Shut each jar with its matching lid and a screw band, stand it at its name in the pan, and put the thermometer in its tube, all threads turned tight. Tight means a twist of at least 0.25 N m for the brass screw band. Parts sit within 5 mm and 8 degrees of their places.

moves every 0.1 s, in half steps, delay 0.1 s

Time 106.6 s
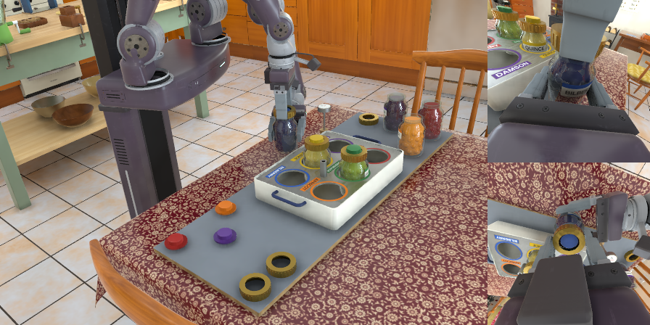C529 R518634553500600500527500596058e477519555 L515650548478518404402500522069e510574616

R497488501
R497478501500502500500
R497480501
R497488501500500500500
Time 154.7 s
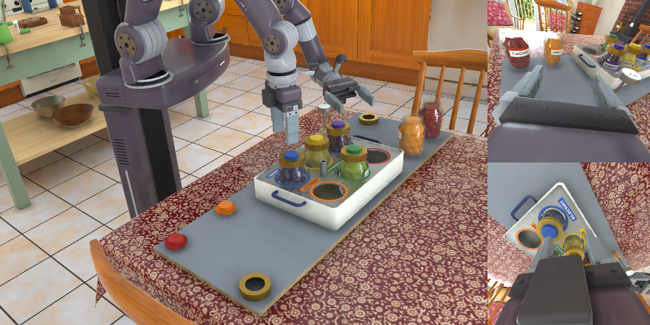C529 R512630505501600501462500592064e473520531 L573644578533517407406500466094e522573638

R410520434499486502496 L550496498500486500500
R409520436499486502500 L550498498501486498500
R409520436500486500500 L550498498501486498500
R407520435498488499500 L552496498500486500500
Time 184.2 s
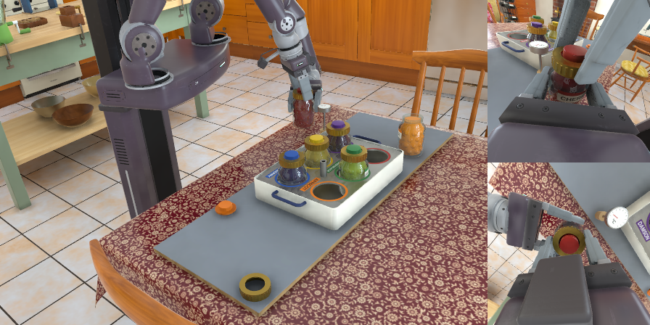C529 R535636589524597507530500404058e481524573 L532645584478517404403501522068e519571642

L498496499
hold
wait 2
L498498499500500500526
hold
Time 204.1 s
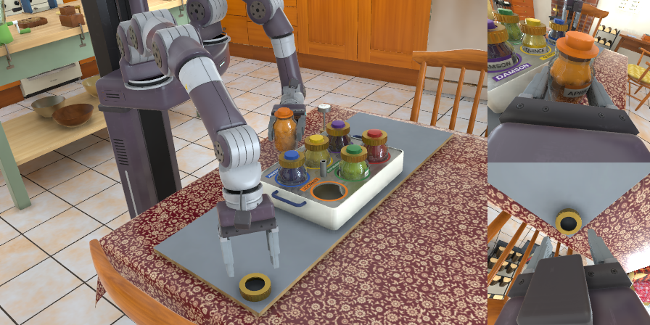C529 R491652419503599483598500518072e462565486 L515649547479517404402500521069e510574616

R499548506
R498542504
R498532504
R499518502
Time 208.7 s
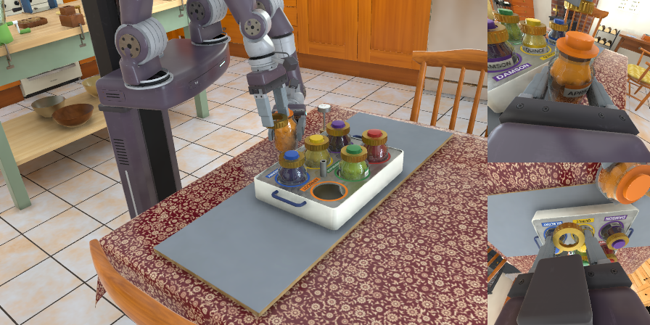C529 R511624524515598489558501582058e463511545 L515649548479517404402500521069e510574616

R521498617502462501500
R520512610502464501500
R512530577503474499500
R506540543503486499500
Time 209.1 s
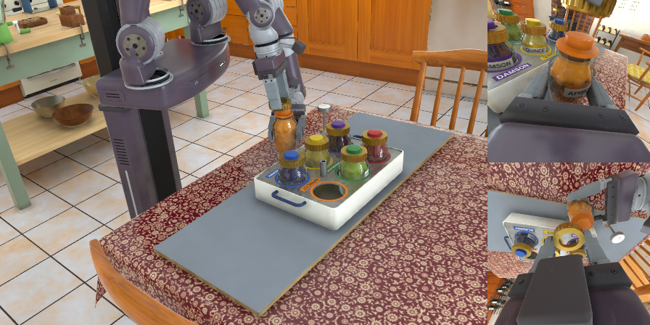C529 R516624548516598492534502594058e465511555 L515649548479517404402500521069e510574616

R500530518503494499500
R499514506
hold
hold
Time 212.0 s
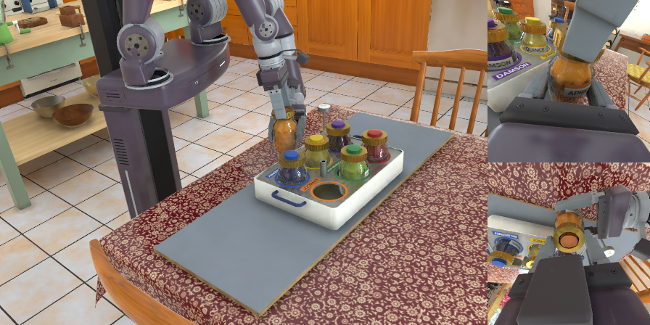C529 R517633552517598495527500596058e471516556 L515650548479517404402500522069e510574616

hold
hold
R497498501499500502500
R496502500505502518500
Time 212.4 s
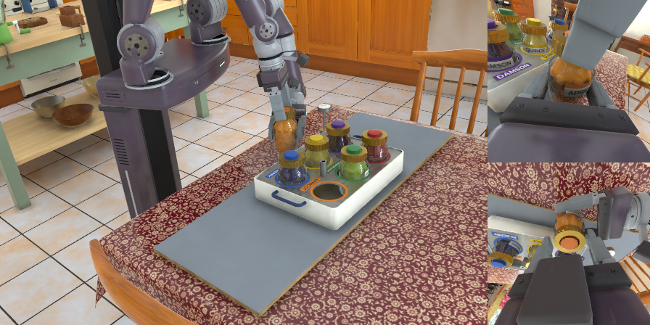C529 R517634552516599495527500596069e472516556 L515649548479517404402500522069e510574616

R495504502509502531479
R496504503507502526500
hold
hold
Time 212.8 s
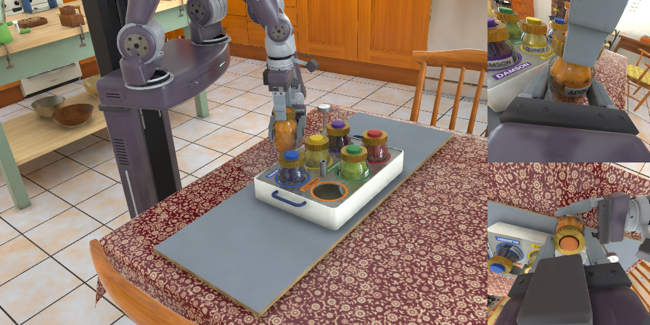C529 R517635552500600499528500596058e477518555 L515649548479517404402499521069e510574616

R495500502500506500500
R497500501500536500500
R498502499500570500500
R498502499500596500500
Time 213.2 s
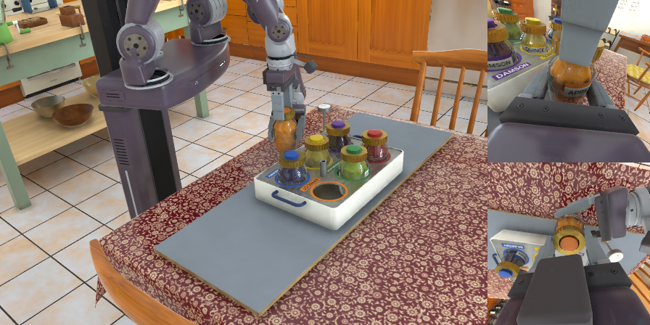C529 R517634552500600500545500589058e477519555 L515649548479517404402500522069e510574616

R497502501498610499500
R497502501498616499500
R497502501498618499500
R497502501499618497500
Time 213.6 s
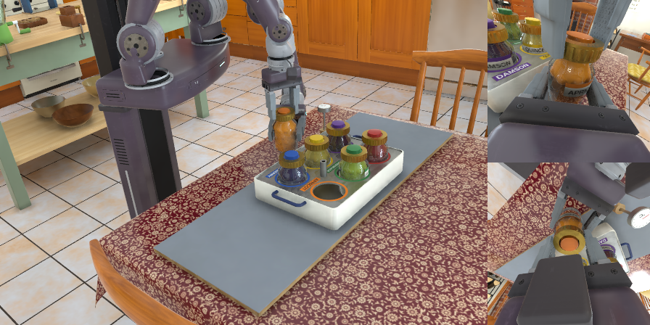C529 R517635552500600500595500531058e477519555 L515649548479518404402501522069e510574616

R498502499499618497500
R498502499499618497500
R496502498497618496500
R496502500497618496500
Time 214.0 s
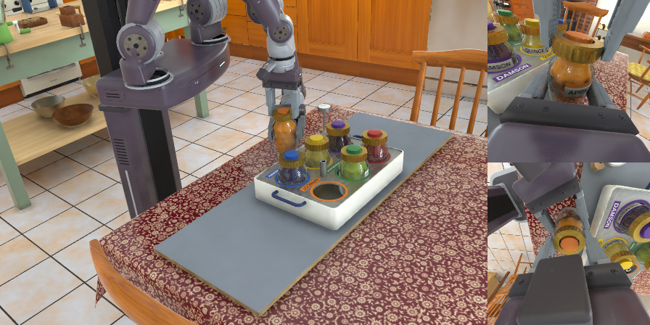C529 R517635552499600501586501448058e478519554 L515649548479517404402502522069e510574616

R496502500496618498500
R496502500496618498500
R496502500496618498500
R494502499496618498500
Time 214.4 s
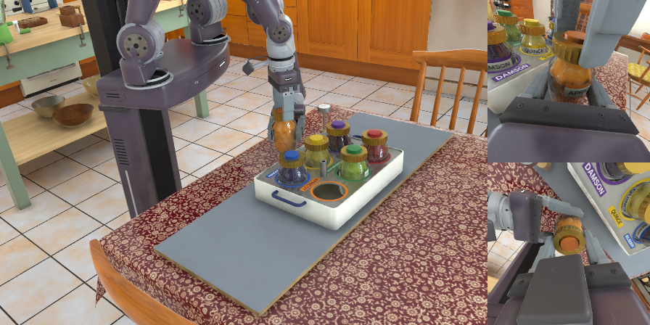C529 R517635553500600501516501401058e478519554 L515649548479517404402502522069e510574616

R494502499496618500500
R494502499497618501500
R494502499497618501500
R494502499498618499500
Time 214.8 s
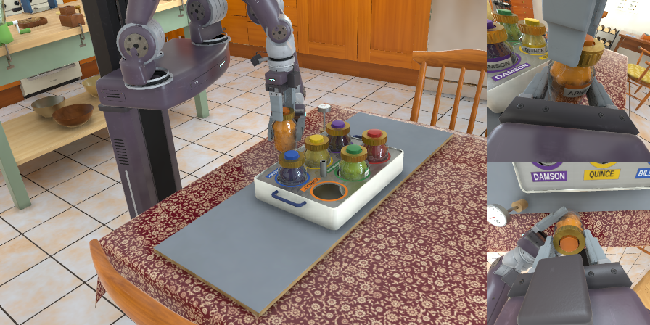C529 R517635552501600500436501423058e477519555 L515649548478517404402501522069e510574616

R493502501498618499500
R493502501499618502500
R493502501499618502500
R496502500499618502500
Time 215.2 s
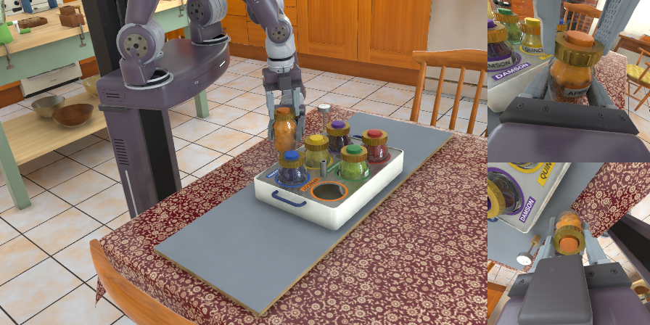C529 R517635552501600500400501498058e477519555 L515649548479517404402500522069e510574616

R495502502499618502500
R495502502500618500500
R495502502500616500500
R496502500499606502500
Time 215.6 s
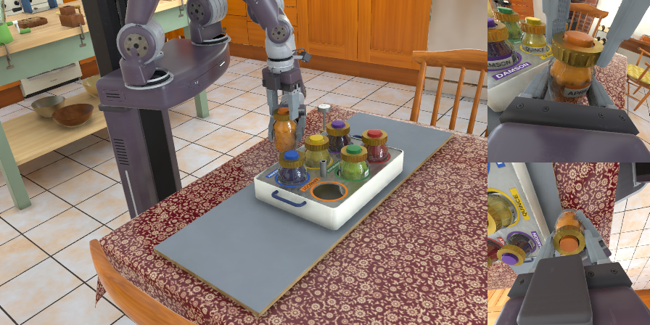C529 R517635552501600500433501574058e477519555 L515649548479517404402499522069e510574616

R496502500499590502511
R496502500500554500500
hold
R497498501500504500500
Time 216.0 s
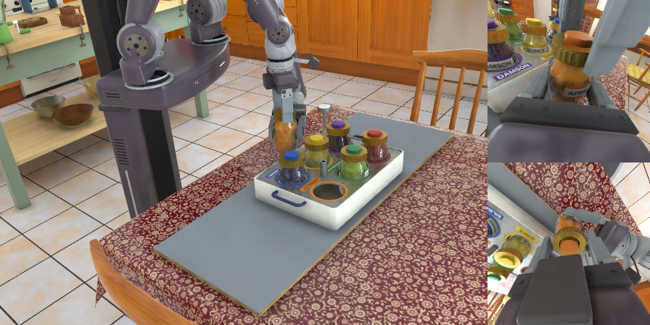C529 R517636552501600500480501598069e477520555 L515649548479517404402500521069e510574616

R499498502499494502500
R499498502499464502500
R498498499500430500500
R498498499502402501500
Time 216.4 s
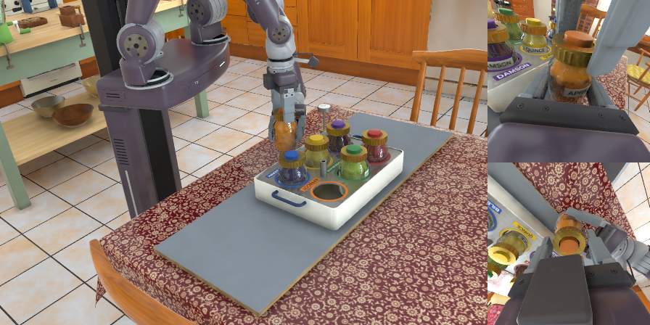C529 R517636552500600499463501593069e478520555 L515649548479517404402500521069e510574616

R497498501502388501500
R499498502500384500500
R497498501500382500500
R497498501502382501500
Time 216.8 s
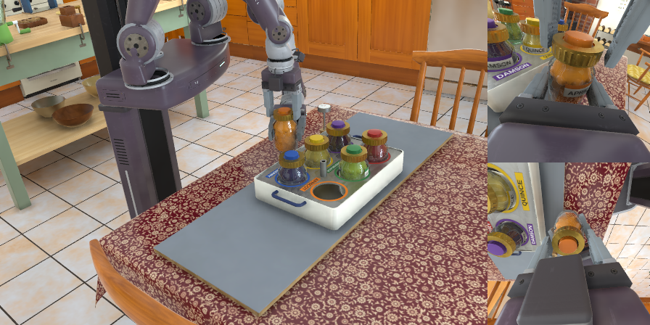C529 R517636552500600499407501537069e478520555 L515649548479517404402500522069e510574616

R497498501502382501500
R498498499500382500500
R497498501500382500500
R499498502500382500500
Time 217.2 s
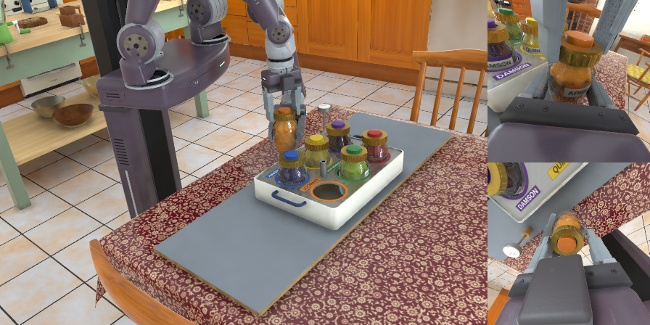C529 R517636552500600500412500452069e477520555 L515649548479517404402500522069e510574616

R499498502500384500500
R497498501500394500500
R497498501499412502479
R498500499499448502500
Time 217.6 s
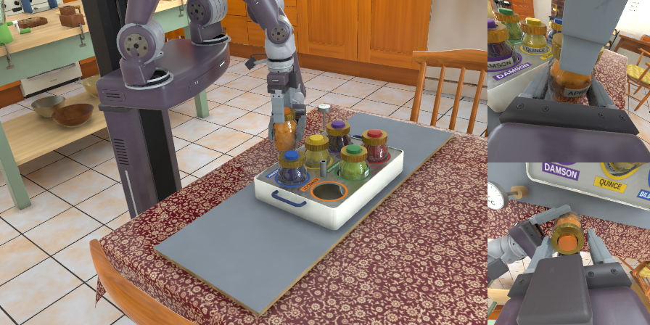C529 R517636552501600500473500404069e477519555 L515649548479517404402500522069e510574616

R498500499500480500500
hold
hold
hold
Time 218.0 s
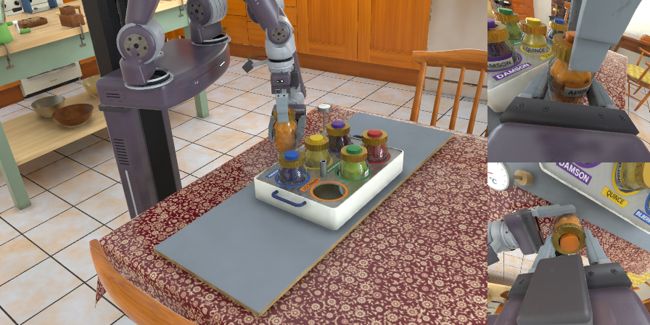C529 R517636552500600499489500401058e478520555 L515649548479517404402500522069e510574616

R499498502500508500500
R499498502500538500500
R497498501500570500500
R497498501500596500500
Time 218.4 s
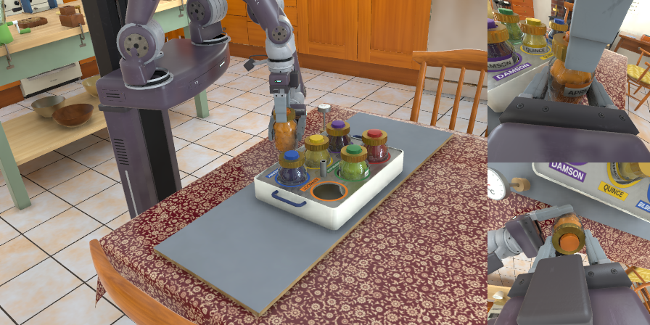C529 R517636552500600500471500404058e478520555 L515649548479517404402500522069e510574616

R497498501499612497500
R498498499499618497500
R498498499498618499500
R498498499498618499500
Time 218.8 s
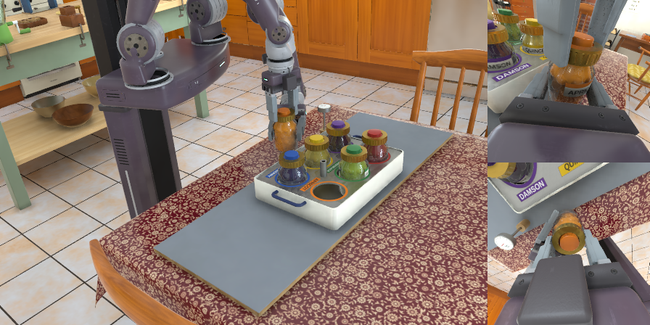C529 R517636552500600500411500455058e478520555 L515649547479517404402501522069e510574616

R497498501498618499500
R497498501499618497500
R496498498497618496500
R496498498497618496500
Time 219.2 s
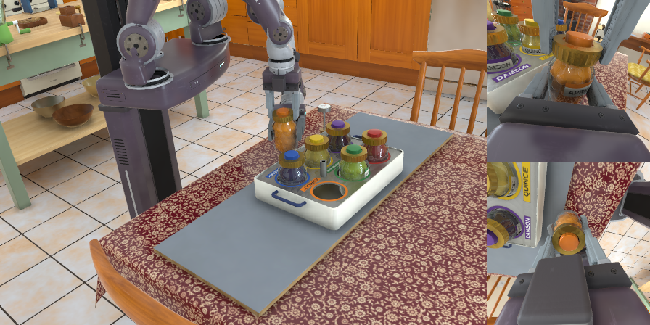C529 R517636553499600500408499539058e478520554 L515649548479517404402502522069e510573616

R496500500496616498500
R497500501496608498500
R499500502498594499500
R497500501499558497500
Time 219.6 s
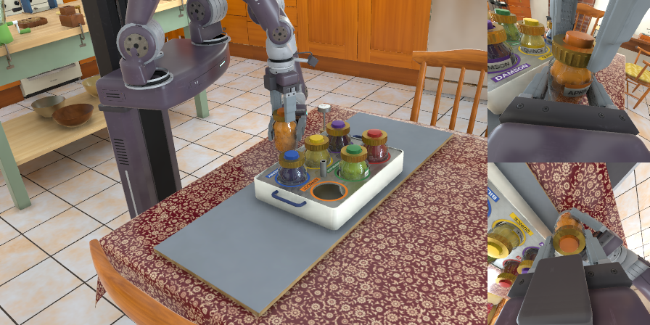C529 R517636552500600500463500593059e478520555 L515649548477517404403500524069e510574616

R496500500499526497500
hold
hold
R500498500500504500514
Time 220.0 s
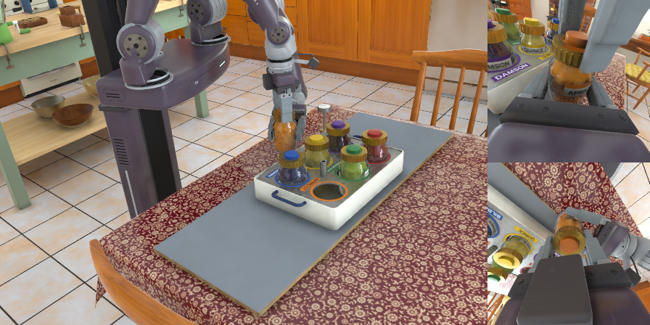C529 R517636552501600500478500598058e477520555 L515649548477517404403500524069e510574616

hold
hold
R497498501
R497498501500496500500
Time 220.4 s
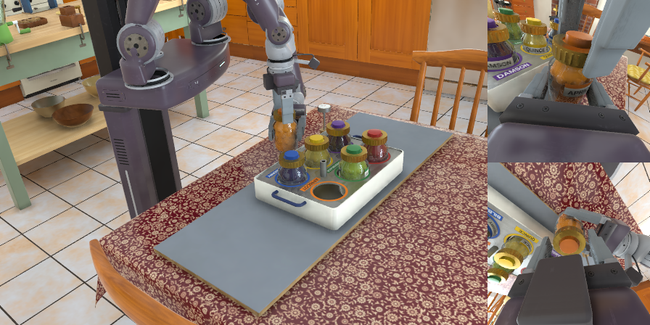C529 R517636552501600500480500598072e477520555 L515649548479517404402500521069e510574616

R497498501500468500500
R498498499500438500500
R497498501500414500500
R499500502500402500500
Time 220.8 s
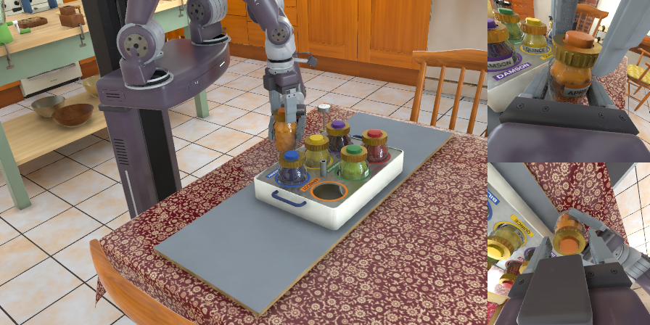C529 R517636552500600500451500587072e477520554 L515649548479517404402500521069e510574616

R499500502500396500500
R498498499500396500500
R497498501500396500500
R497498501500394500500
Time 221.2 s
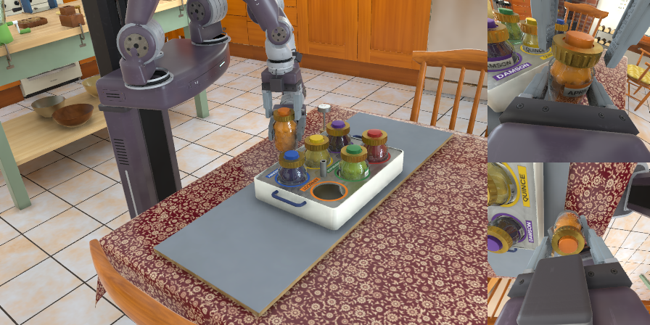C529 R517636552501600500404501529072e478520555 L515649548479517404402500522069e510574616

R497498501499394502500
R500498500499396502500
R500498500496396498500
R498498499492396494500
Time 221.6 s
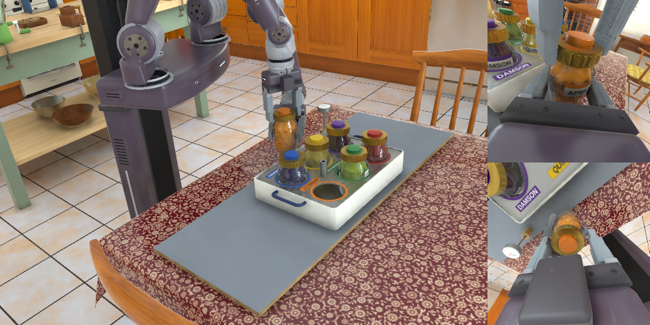C529 R517636552501600499411500454072e478520555 L515649548479517404402500522069e510574616

R498498499488396488500
R499500502487396480500
R501498503490406475500
R499498502494422475500
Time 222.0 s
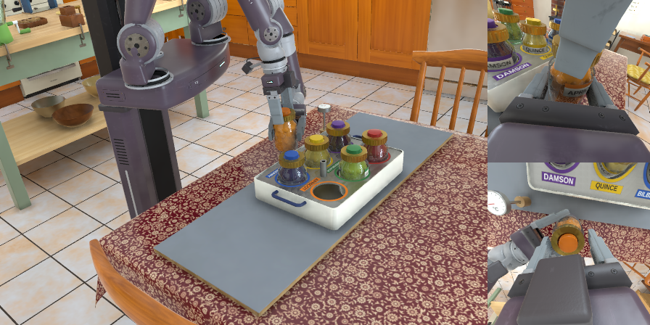C529 R517636552514599495468500405072e475518556 L515649548479517404402500522069e510574616

R500496500496454485500
R499498497498484495475
R500498500
hold
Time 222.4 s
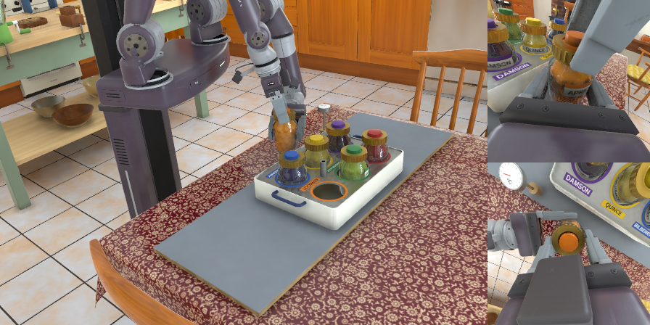C529 R517636552525597498496499400058e473516555 L515649548479517404402500521069e510574616

hold
hold
hold
L497498501500500500525
hold
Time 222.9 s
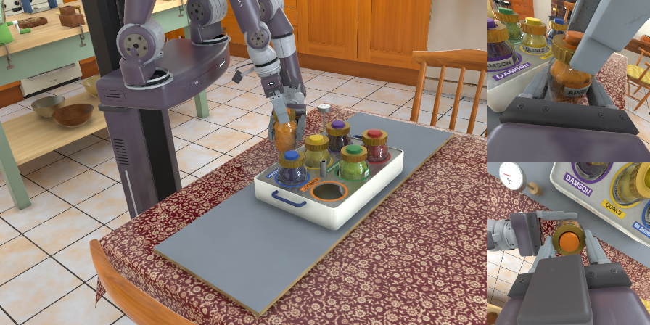C529 R517636552524597498496500400058e473516555 L515649548479517404402499522072e510574616

hold
hold
R497478501 L499498506
R496450503 L502498519
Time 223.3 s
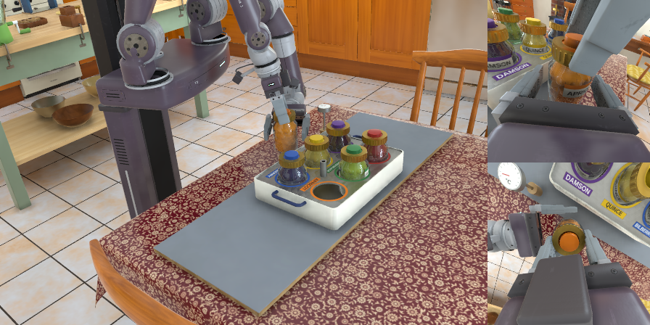C529 R517636552524597498495500400058e474517555 L515649548479517404402499522094e510574616

R498424499 L504498533501502498500
R502408492500504500500 L507498546501506498500
R507404477501508498500 L508496553500508500500
R512410457499514497500 L511492556502508501500
